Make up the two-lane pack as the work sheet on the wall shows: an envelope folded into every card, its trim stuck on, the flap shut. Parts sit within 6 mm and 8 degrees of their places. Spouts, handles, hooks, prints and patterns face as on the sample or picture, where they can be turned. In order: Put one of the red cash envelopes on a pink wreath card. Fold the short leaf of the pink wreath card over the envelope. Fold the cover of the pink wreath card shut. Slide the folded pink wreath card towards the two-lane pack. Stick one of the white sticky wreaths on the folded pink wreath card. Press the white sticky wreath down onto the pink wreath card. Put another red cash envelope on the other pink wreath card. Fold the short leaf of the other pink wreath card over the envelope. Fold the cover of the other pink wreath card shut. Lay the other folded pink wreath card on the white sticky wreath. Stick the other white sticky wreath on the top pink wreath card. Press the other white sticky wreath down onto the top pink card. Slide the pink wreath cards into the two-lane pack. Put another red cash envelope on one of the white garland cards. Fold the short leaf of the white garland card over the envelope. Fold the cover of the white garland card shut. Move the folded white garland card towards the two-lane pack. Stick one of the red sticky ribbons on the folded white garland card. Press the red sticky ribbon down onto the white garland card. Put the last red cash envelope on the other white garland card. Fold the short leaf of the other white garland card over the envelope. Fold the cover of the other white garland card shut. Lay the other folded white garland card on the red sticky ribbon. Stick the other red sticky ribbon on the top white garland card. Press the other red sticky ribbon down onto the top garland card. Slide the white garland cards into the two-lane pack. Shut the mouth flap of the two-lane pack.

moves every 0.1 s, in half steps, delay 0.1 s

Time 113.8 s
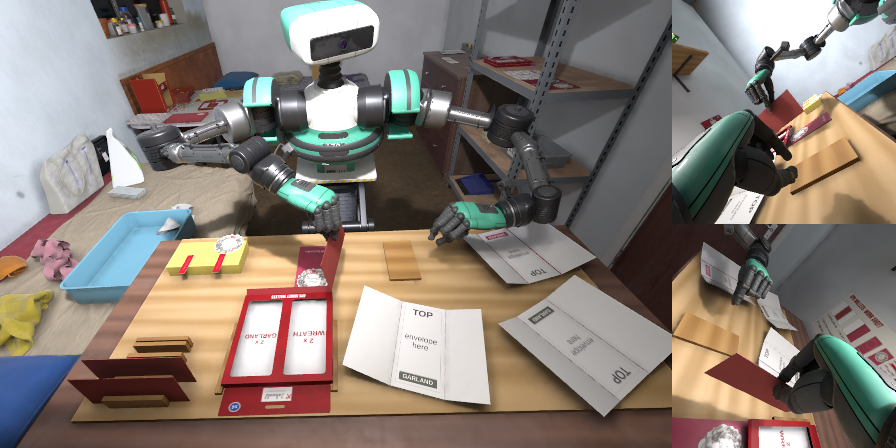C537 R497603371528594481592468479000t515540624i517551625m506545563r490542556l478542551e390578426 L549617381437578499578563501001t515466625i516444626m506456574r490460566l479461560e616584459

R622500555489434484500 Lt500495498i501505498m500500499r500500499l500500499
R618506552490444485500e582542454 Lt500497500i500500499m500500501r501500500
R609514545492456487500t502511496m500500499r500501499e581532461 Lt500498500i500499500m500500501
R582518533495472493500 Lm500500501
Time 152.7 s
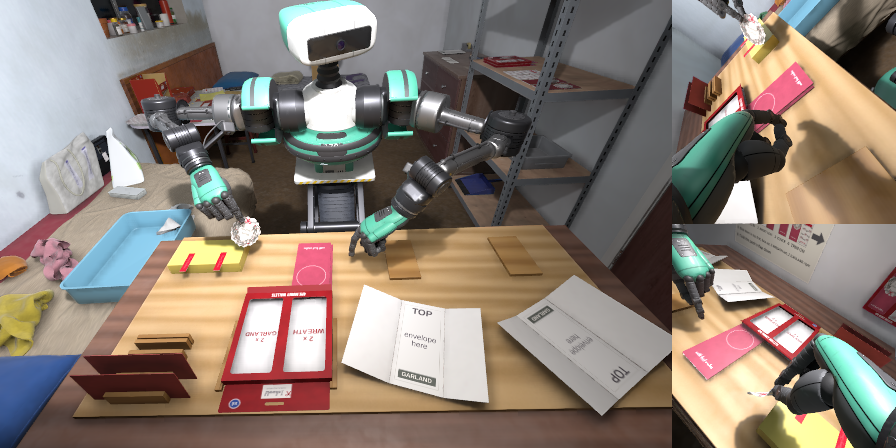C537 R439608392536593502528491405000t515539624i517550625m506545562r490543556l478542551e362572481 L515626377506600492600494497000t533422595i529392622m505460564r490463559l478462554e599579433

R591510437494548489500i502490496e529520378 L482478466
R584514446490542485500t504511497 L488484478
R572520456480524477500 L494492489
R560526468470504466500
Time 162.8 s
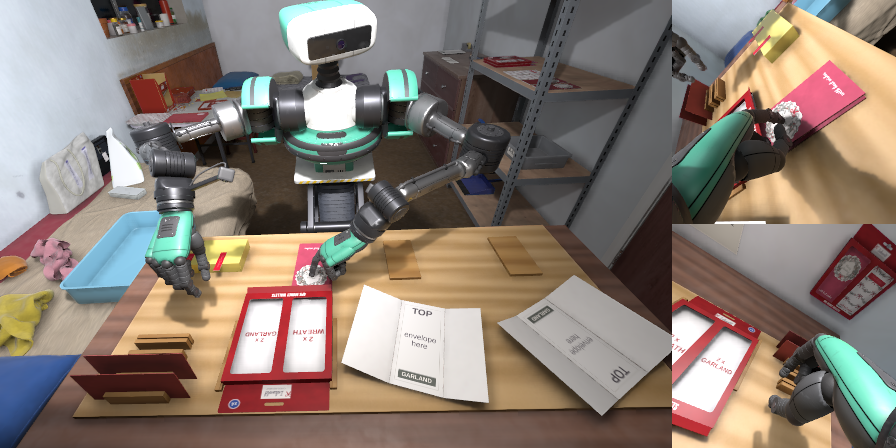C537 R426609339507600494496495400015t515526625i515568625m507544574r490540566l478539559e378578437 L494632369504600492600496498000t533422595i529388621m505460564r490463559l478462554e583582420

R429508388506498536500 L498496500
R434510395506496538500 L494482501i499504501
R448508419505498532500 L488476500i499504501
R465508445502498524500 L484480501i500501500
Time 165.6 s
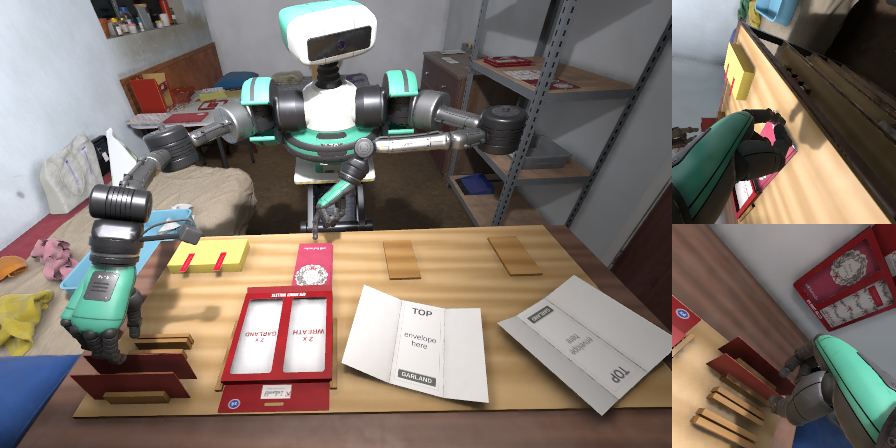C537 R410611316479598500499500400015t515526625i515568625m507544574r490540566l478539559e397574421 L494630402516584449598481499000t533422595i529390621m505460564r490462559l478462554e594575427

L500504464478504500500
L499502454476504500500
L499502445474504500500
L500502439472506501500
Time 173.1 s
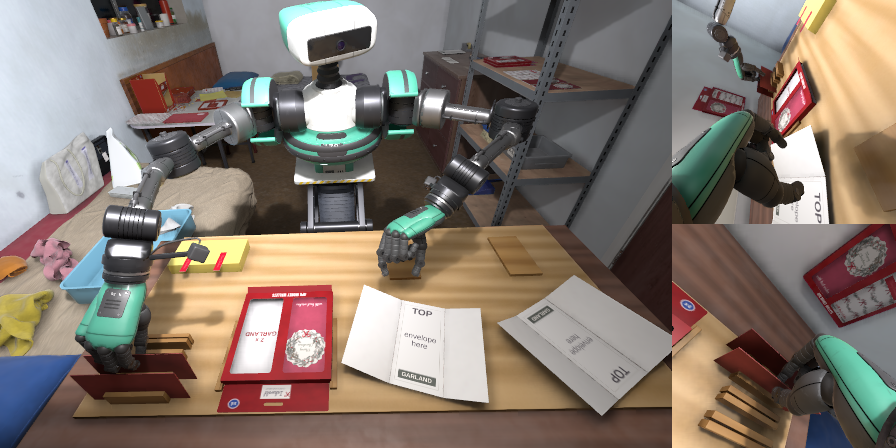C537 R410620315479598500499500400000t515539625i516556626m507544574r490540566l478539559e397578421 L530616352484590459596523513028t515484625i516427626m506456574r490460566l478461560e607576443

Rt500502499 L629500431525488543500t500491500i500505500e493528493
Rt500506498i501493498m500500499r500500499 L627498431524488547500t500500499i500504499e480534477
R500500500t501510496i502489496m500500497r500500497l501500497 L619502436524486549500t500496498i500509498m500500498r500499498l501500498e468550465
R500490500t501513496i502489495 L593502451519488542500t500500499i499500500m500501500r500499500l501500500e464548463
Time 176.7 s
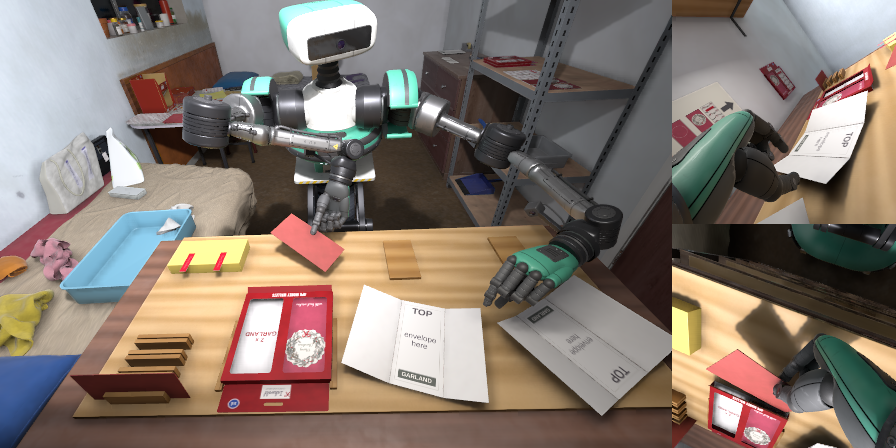C537 R479621394459530414498594533000t515542624i516552625m507545563r489542556l478542551e426557412 L562615335448582475575558533016t515475625i515431625m507457574r490460566l478461559e600588435

R499504496
R499510492499502496500
R500518486499502494500
R499524482497500492500
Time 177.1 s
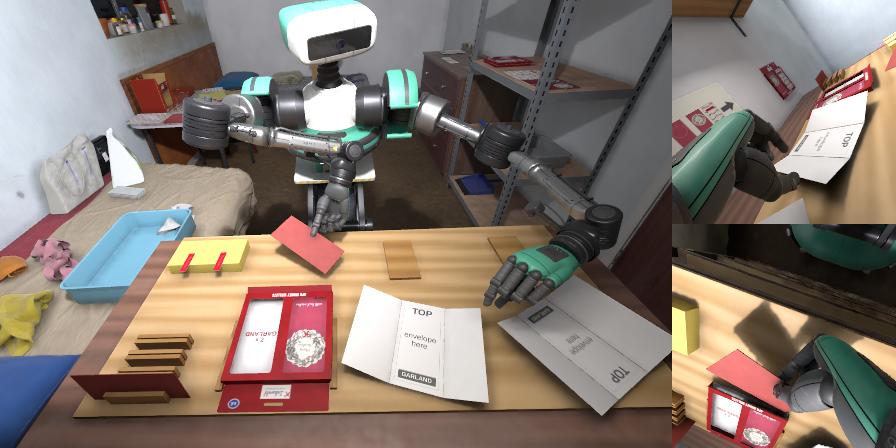C537 R479623393459530414500594533000t515542624i516552625m507545563r489542556l478542551e425558412 L562615335448582475575558533016t515475625i515431625m507457574r490460566l478461559e600588435

R499528480
R498526478497500494500
R500518476499500496500
R498510476
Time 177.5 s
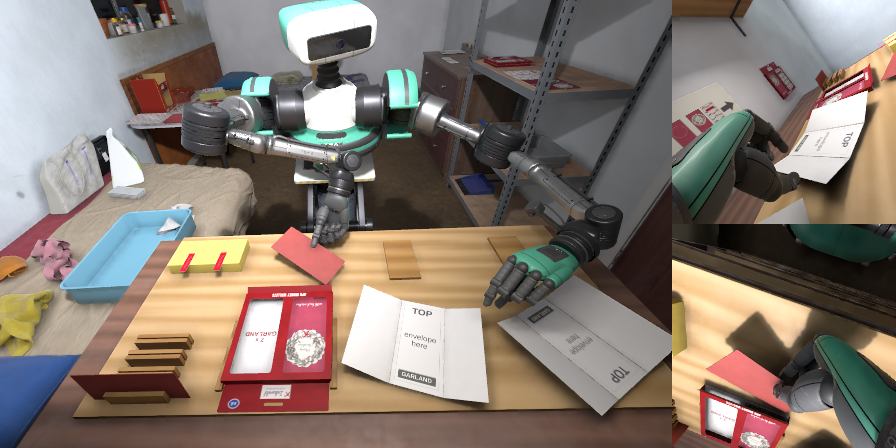C537 R479628388460530414504595532000t515542624i516552625m507545563r489542556l478542551e424560412 L562615335448582475575558533016t515475625i515431625m507457574r490460566l478461559e600588435

R498504478
R499502482
R500500488
R501500494
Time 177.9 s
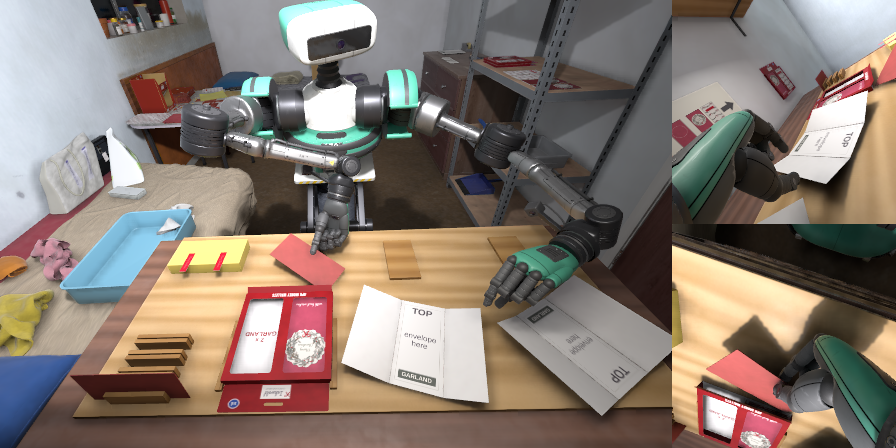C537 R479628385460530414504595532000t515542624i516552625m507545563r489542556l478542551e424561412 L562615335448582475575558533016t515475625i515431625m507457574r490460566l478461559e600588435

hold
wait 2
R500500498
R499500496
R499500494
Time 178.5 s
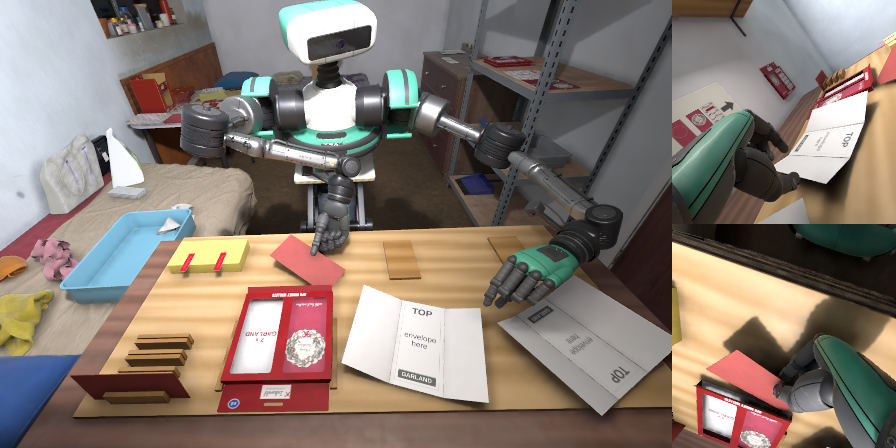C537 R479629384460530414504595532000t515542624i516552625m507545563r489542556l478542551e424561412 L562615335448582475575558533016t515475625i515431625m507457574r490460566l478461559e600588435

R499500492
R499500492
R499500492
R501498494t503511496i502489496r500501500
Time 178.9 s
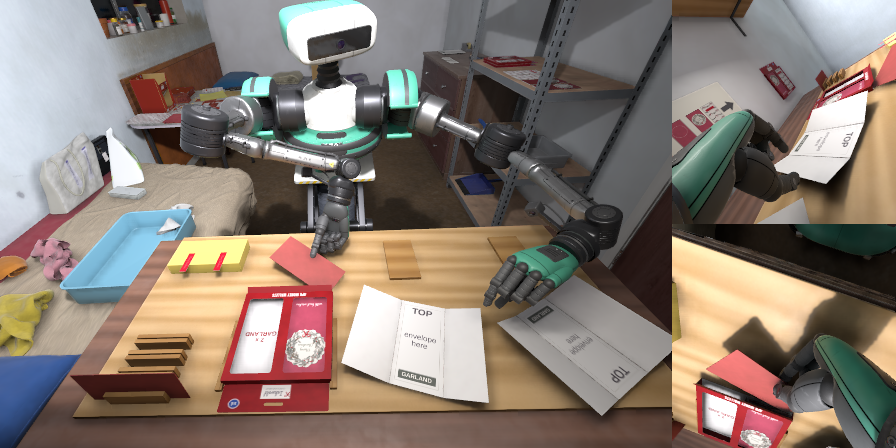C537 R479629382460530414504595532000t515542624i516552625m507545563r489542556l478542551e424561412 L562615335448582475575558533016t515475625i515431625m507457574r490460566l478461559e600588435

R501498494
R501500496
R499500496
R499500496
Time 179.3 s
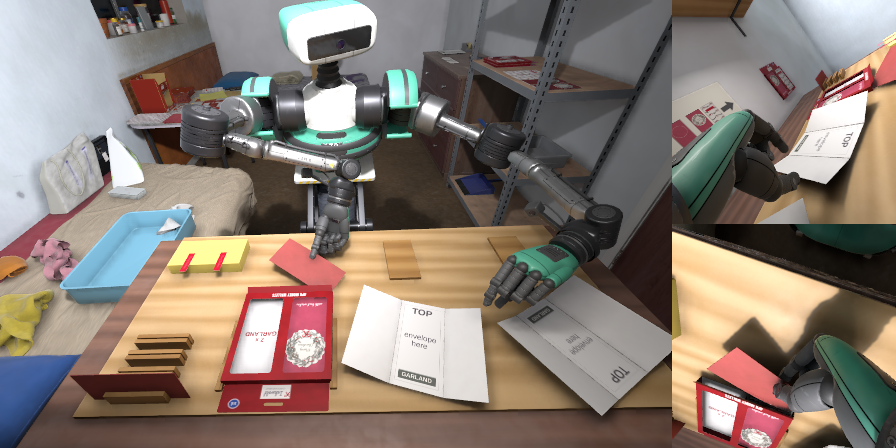C537 R479629381460530414504595532000t516542624i517553626m507545563r490543556l478542551e424561412 L562615335448582475575558533016t515475625i515431625m507457574r490460566l478461559e600588435

hold
hold
hold
R498500502
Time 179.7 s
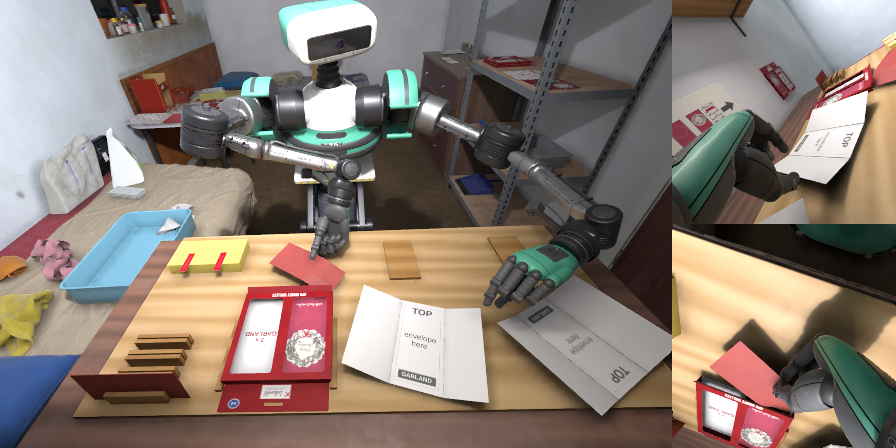C537 R479629381460530414504595532000t516542624i517553626m507545563r490543556l478542551e424561412 L562615335448582475575558533016t515475625i515431625m507457574r490460566l478461559e600588435

R499500506
R500500510
R500498514
R500498514
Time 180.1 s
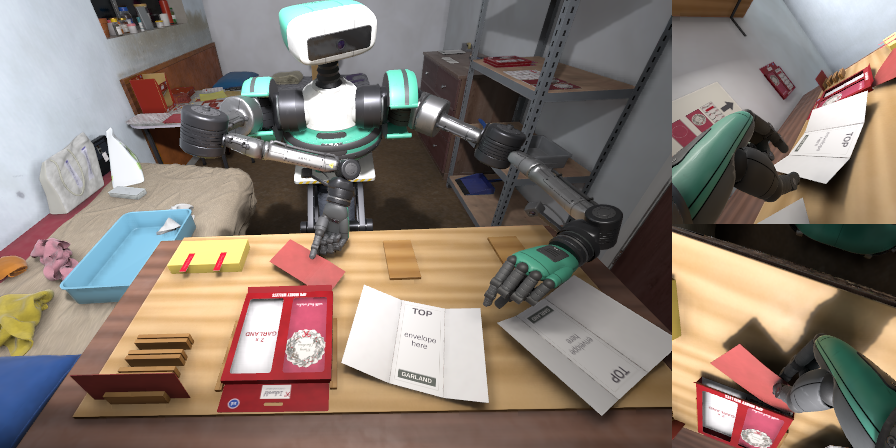C537 R479629382460530414504595532000t516542624i517553626m507545563r490543556l478542551e423561412 L562615335448582475575558533016t515475625i515431625m507457574r490460566l478461559e600588435

R500498512
hold
hold
hold
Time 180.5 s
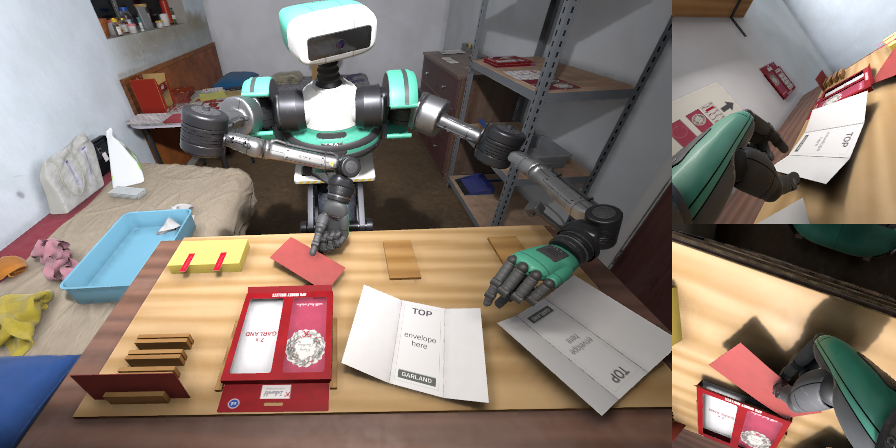C537 R479629384460530414504595532000t516542624i517553626m507545563r490543556l478542551e424561412 L562615335448582475575558533016t515475625i515431625m507457574r490460566l478461559e600588435

R504500501502504500500
R509500503504508497500t501510497i502487495
R512502502506512497500
R517502503506516497500
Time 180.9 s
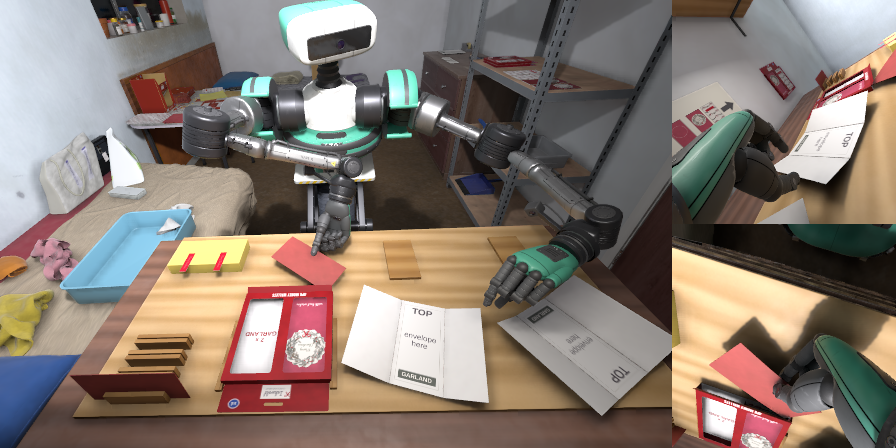C537 R480629385456533416506594533000t515542624i516553626m507545563r490543556l478542551e425562411 L562615335448582475575558533016t515475625i515431625m507457574r490460566l478461559e600588435

R514502502506514497500
R510502500504510499500
R504502499
R502502498500502500500
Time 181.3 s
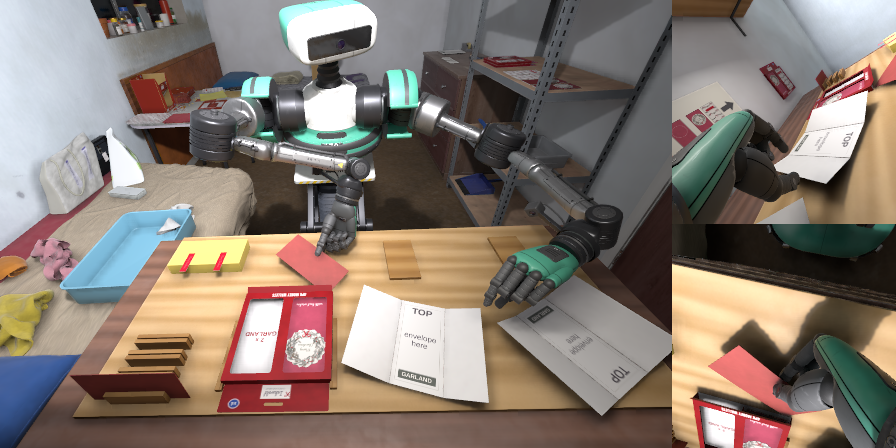C537 R482630385450535421509593536000t515542624i516553626m507545563r490543556l478542551e428564411 L562615335448582475575558533016t515475625i515431625m507457574r490460566l478461559e600588435

hold
hold
hold
R500500500500500498500
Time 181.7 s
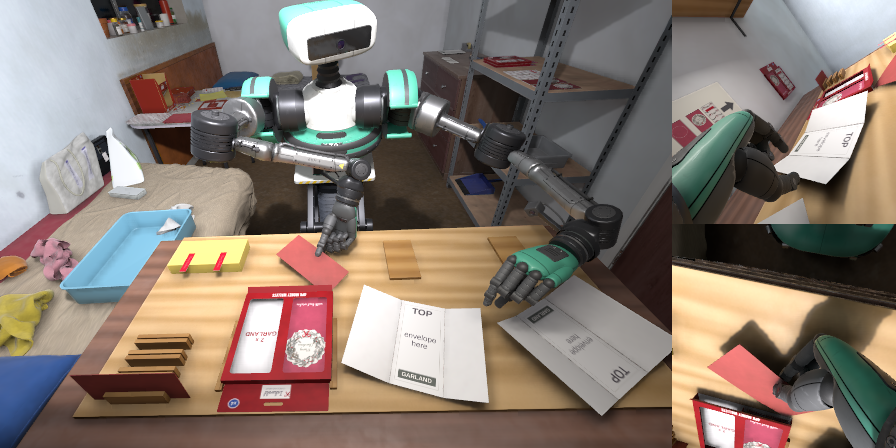C537 R482630385450535421510593536000t515542624i516553626m507545563r490543556l478542551e428564411 L562615335448582475575558533016t515475625i515431625m507457574r490460566l478461559e600588435

R500500500499502496500
R500500500497502496500
R500500500497502496500
R499500496e496492501
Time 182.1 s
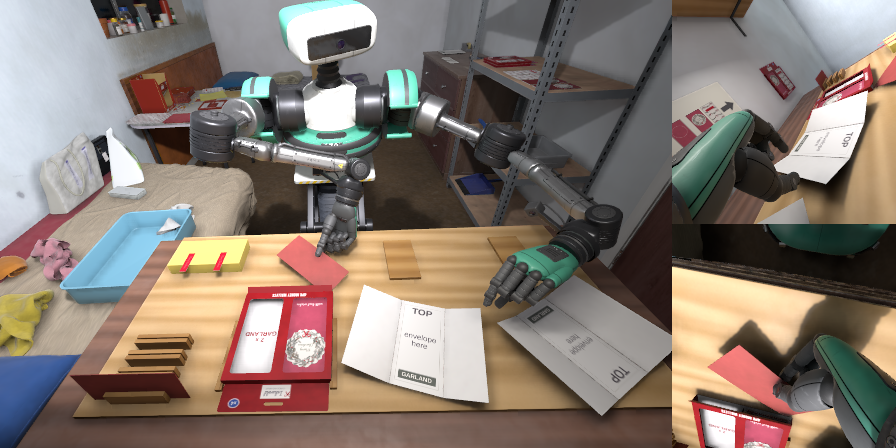C537 R482630385450536421512593534000t515542624i516553626m507545563r490543556l478542551e428564411 L562615335448582475575558533016t515475625i515431625m507457574r490460566l478461559e600588435

R499498494
R499498492
R499498492
hold
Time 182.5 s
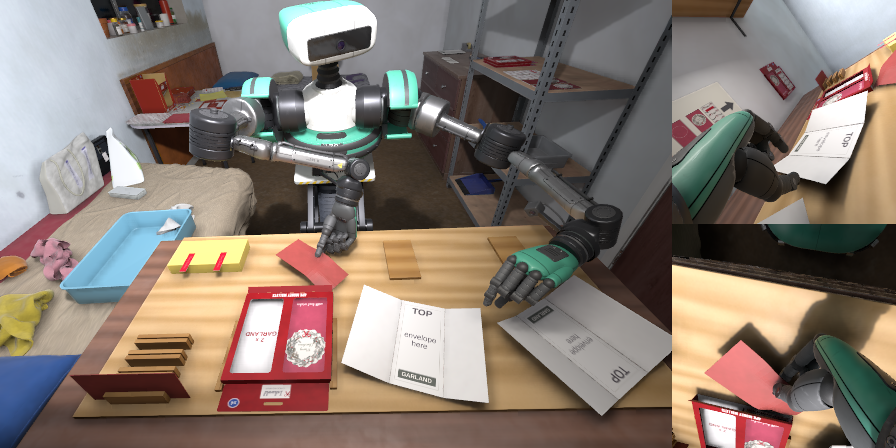C537 R482630384450536421513593534000t516542624i516553626m507545563r490543556l478542551e428563411 L562615335448582475575558533016t515475625i515431625m507457574r490460566l478461559e600588435

hold
hold
R500500500
hold
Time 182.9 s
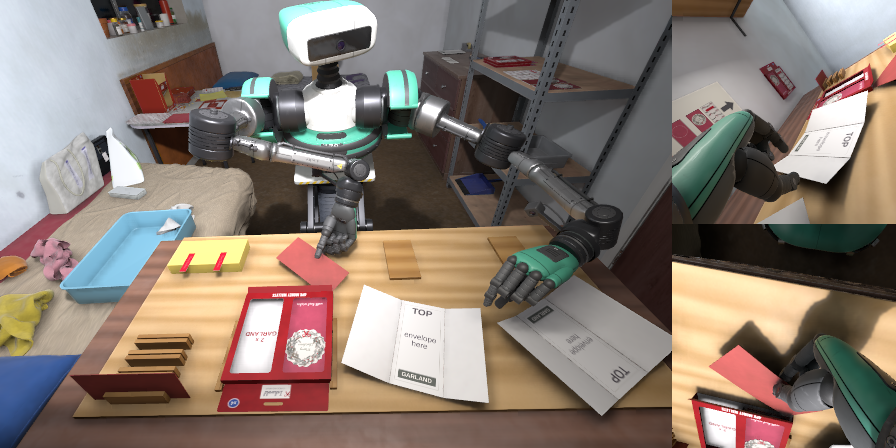C537 R482630383450536421513593534000t515542624i516553626m507545563r490543556l478542551e428563411 L562615335448582475575558533016t515475625i515431625m507457574r490460566l478461559e600588435

hold
hold
hold
R500500498
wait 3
R500498500
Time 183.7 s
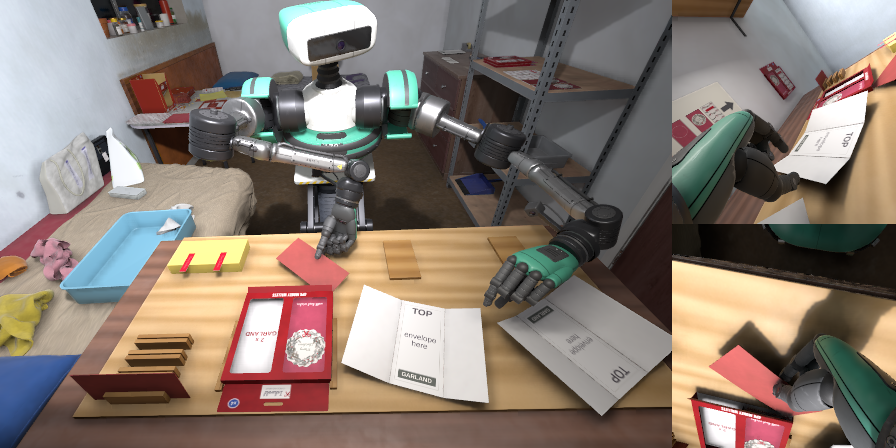C537 R482630383450536421513593534000t515542624i516553626m507545563r490543556l478542551e428563411 L562615335448582475575558533016t515475625i515431625m507457574r490460566l478461559e600588435

hold
R500496500
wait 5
R500500498
R499500496
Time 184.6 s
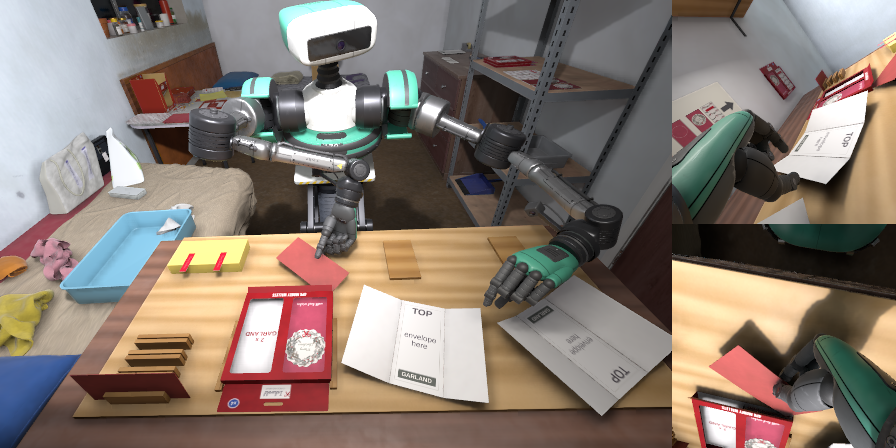C537 R482629383450536421513593534000t515542624i516553626m507545563r490543556l478542551e428563411 L562615335448582475575558533016t515475625i515431625m507457574r490460566l478461559e600588435

R499500496
hold
hold
hold
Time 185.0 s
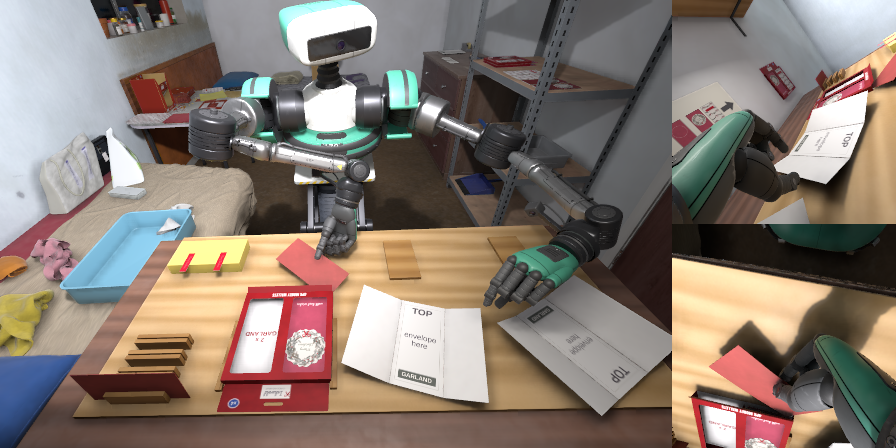C537 R482630382450536421513593534000t515542624i516553626m507545563r490543556l478542551e428563411 L562615335448582475575558533016t515475625i515431625m507457574r490460566l478461559e600588435

R500500498
hold
R500500498
hold
R500498502
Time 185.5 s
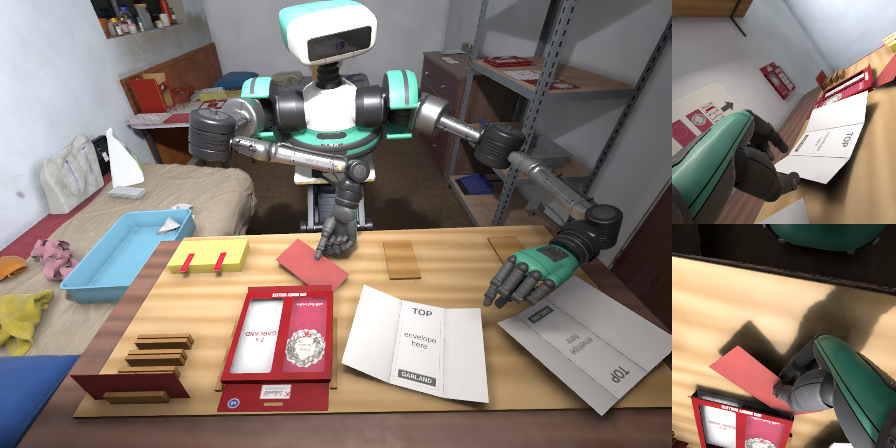C537 R482630382450536421513593534000t515542624i516553626m507545563r490543556l478542551e428563411 L562615335448582475575558533016t515475625i515431625m507457574r490460566l478461559e600588435

R501498506
R500498514
R500498524
R500494536
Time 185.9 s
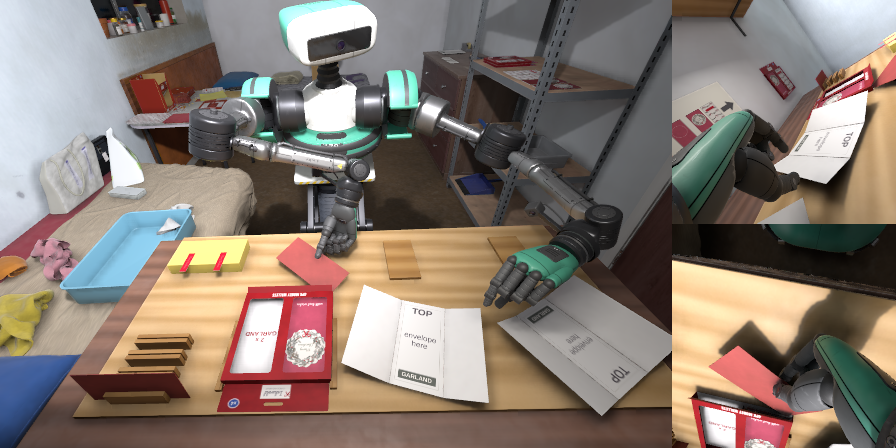C537 R482630384450536421513593534000t515542624i516553626m507545563r490543556l478542551e428563411 L562615335448582475575558533016t515475625i515431625m507457574r490460566l478461559e600588435

R501484544500500498500
R504462538501504492500
R508438525504508485500
R516416499506514475500
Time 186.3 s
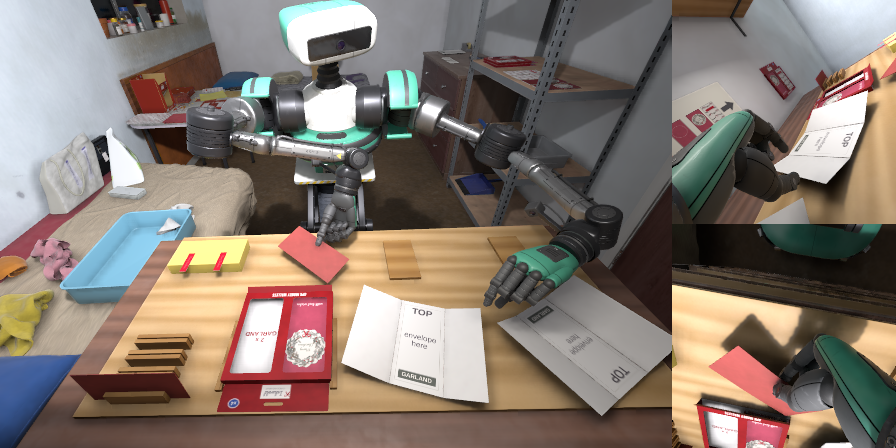C537 R483623391450539422518592535000t515542624i516553626m507545563r490543556l478542551e426561412 L562615335448582475575558533016t515475625i515431625m507457574r490460566l478461559e600588435

R524406474508518464500e465474512
R534416450510524452500e467486509
R542434434511526444500e473500506
R547452426513530439500
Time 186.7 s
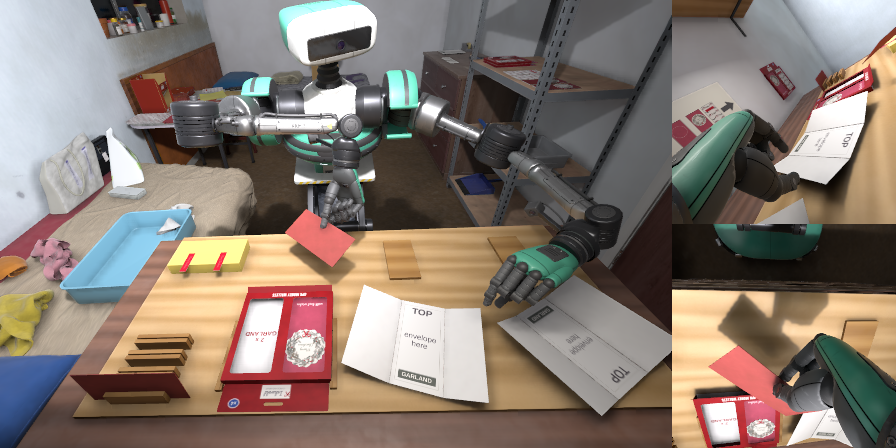C537 R489608384455559433550579536000t515542624i516553626m507545563r490543556l478542551e419558413 L562615335448582475575558533016t515475625i515431625m507457574r490460566l478461559e600588435

R548458423514530437500
R548468423514530435500
R550472421514532433500
R550480419514532433500
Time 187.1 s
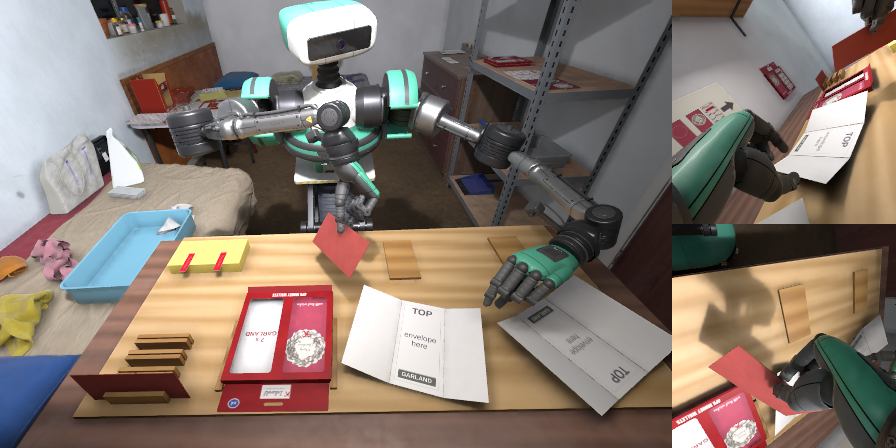C537 R500601369473582449585545527000t515542624i516553626m507545563r490543556l478542551e417564413 L562615335448582475575558533016t515475625i515431625m507457574r490460566l478461559e600588435

R550488419514532433500e497544496
R550496419512530433500e499548496
R550500419512532433500e506554497
R548508419512532435500e510562498
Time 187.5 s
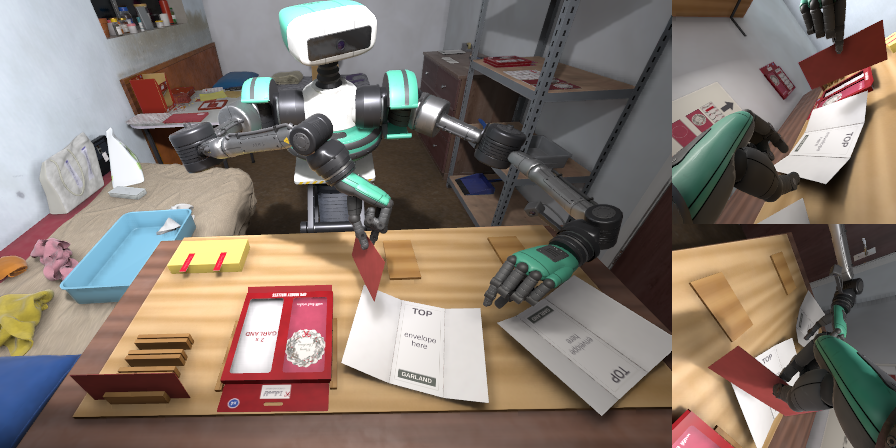C537 R511600353503592460600500508000t515542624i516553626m507545563r490543556l478542551e418573412 L562615335448582475575558533016t515475625i515431625m507457574r490460566l478461559e600588435

R546512420512532435500e516564499
R540526421512530433500e517574503
R534534422512530435500
R537544427511526444500
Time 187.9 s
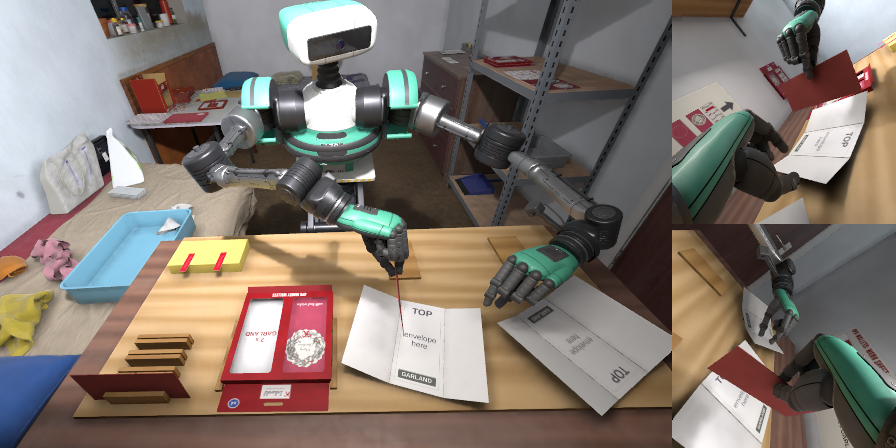C537 R520603338535587465590458486000t515542624i516553626m507545563r490543556l478542551e422586412 L562615335448582475575558533016t515475625i515431625m507457574r490460566l478461559e600588435

R545546438507522456500
R548542458504514473500
R541530477500506488500
R525516492499502496500
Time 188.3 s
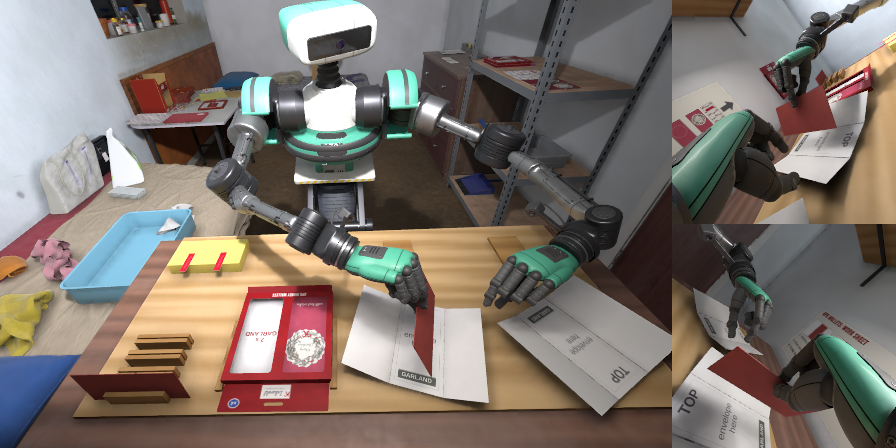C537 R529610328549580464577441475000t515542624i516553626m507545563r490543556l478542551e433595413 L562615335448582475575558533016t515475625i515431625m507457574r490460566l478461559e600588435

hold
hold
hold
hold
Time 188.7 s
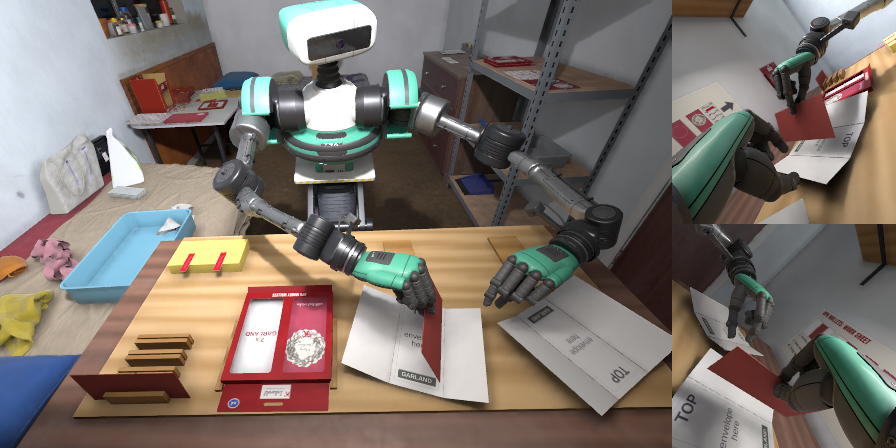C537 R530611328549579464576441474000t515542624i516553626m507545563r490543556l478542551e434595413 L562615335448582475575558533016t515475625i515431625m507457574r490460566l478461559e600588435

R502506500
R502514500
R502524500502500500500
R502530502
R502532502
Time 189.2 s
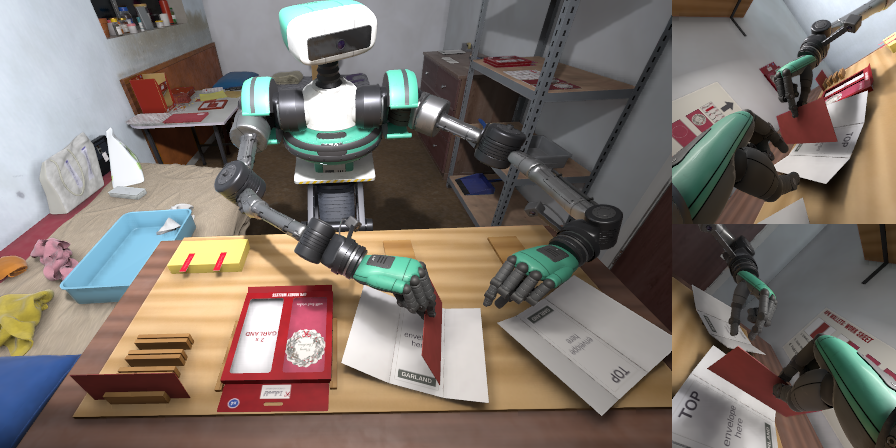C537 R530615328549579465576441474000t515542624i516553626m507545563r490543556l478542551e435597414 L562615335448582475575558533016t515475625i515431625m507457574r490460566l478461559e600588435

R502528502
R500518500502500500500
R500510500
hold
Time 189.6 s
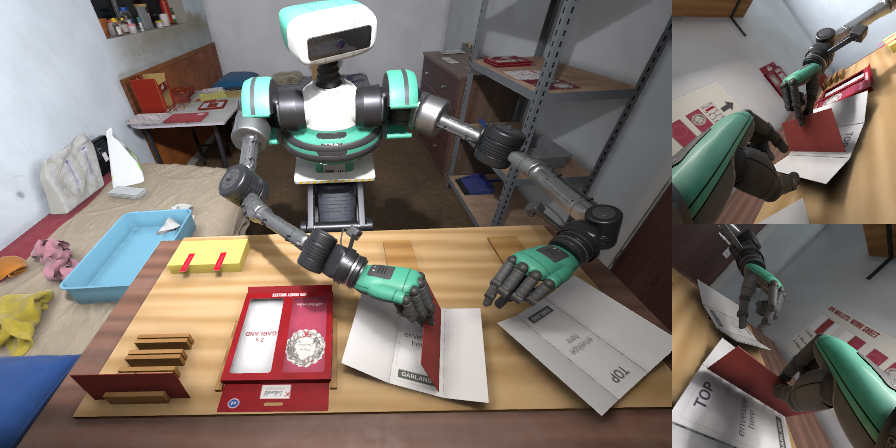C537 R531620328549580465576441474000t515542624i516553626m507545563r490543556l478542551e436599414 L562615335448582475575558533016t515475625i515431625m507457574r490460566l478461559e600588435

hold
hold
Rt500506498i501494498
Rt499500500i500499500
Rt500499500i500501500
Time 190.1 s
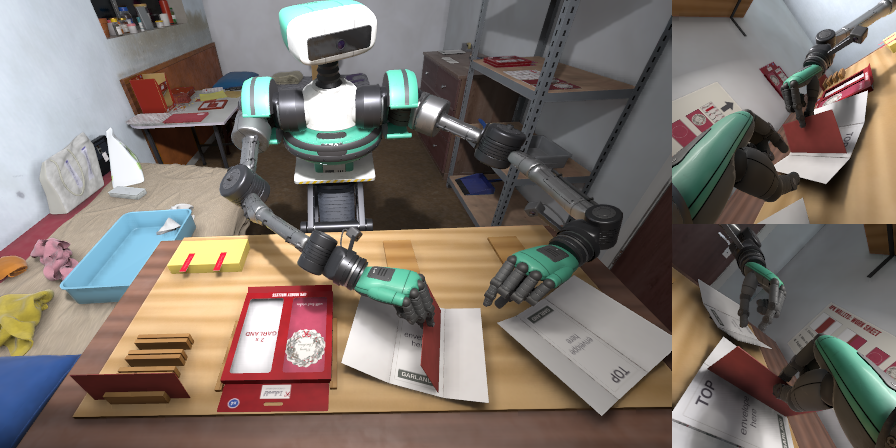C537 R531620328549580466576441473000t515541624i516554626m507545563r490543556l478542551e437599414 L562615335448582475575558533016t515475625i515431625m507457574r490460566l478461559e600588435

Rt501498500i500501500
Rt501498500i500502500
Rt501497500i500503500
Rt500494500i499506500m500498503r500498503l501498502
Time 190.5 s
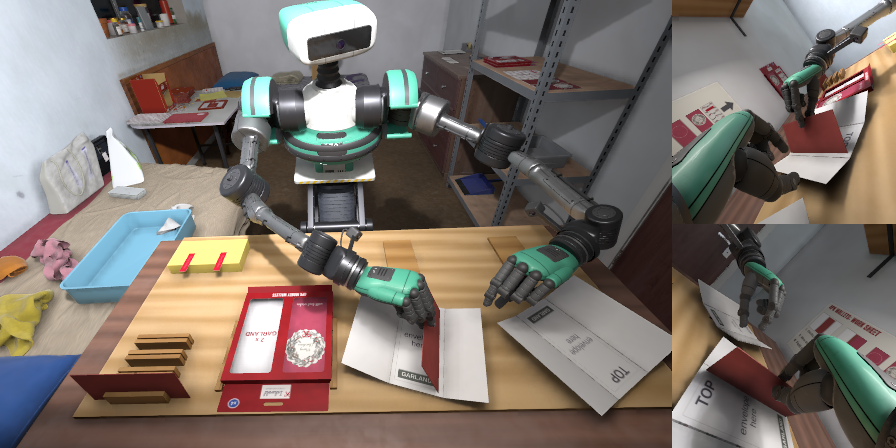C537 R531620328549580466576441473000t515539625i516555626m507545563r490543556l478542551e437599414 L562615335448582475575558533016t515475625i515431625m507457574r490460566l478461559e600588435

Rm500499504r500497504l500499503
Rm500499507r500498506l501498506
Rl500499504
hold
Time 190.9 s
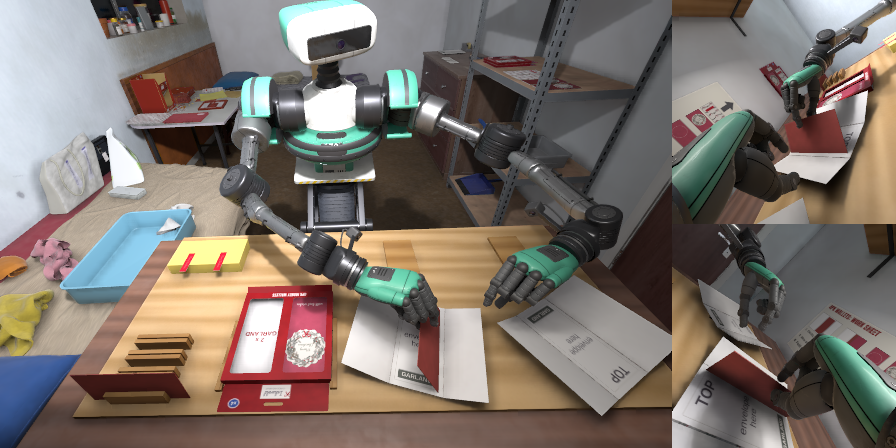C537 R531620328549580466576441473004t515534625i515561626m507543570r490540562l478540556e437599414 L562615335448582475575558533016t515475625i515431625m507457574r490460566l478461559e600588435

Rm499500502r500500502l500500502
R500498500m499500502r500500502
R502494500m500500502r500500502
R496494501500500502500m500500502r500500502l501500501
R485502505501500506500m500500502
